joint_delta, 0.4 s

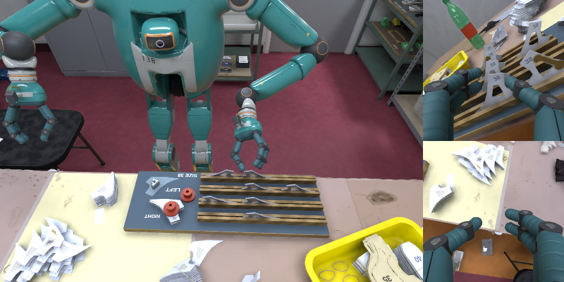R joints 23 66 -10 133 51 -88 123, 434 -321 188, 54 0 -84, 22 -96 14, 33, tips 0 -26 145, 12 25 146, -12 25 147. L joints 10 60 -47 127 -40 -58 147, 439 278 91, 96 2 -28, -14 -81 -57, 34, tips 0 26 145, 12 -25 146, -12 -25 146. Torso joints 481. Base. Camera 913 195 716, -67 -4 -74, -4 100 -1

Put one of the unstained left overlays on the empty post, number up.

R500500500500500500500501t500500500i500500500m500500500 L497494499488490508507501t500500500i500500500m500500500 B500500500
